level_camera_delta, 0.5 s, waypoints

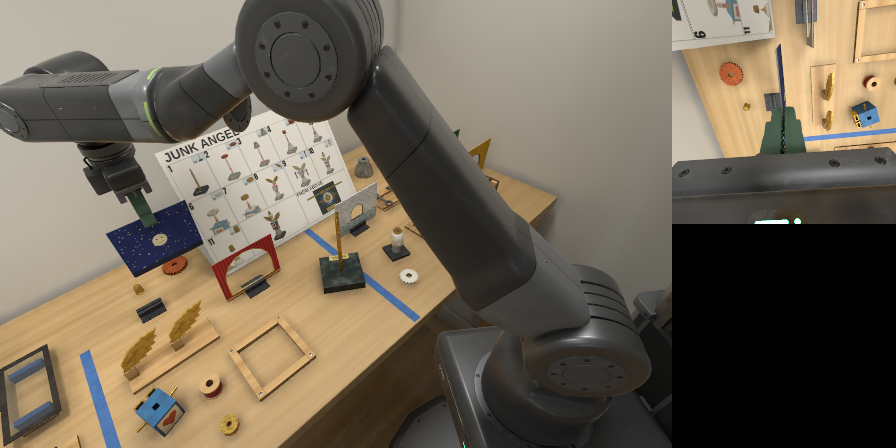R -351 368 468, 0 100 0, 62 0 -79, 1. Base. Camera 1454, -5 65 76, 100 7 0

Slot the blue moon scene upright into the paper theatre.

R686474567501499498501 B500500500
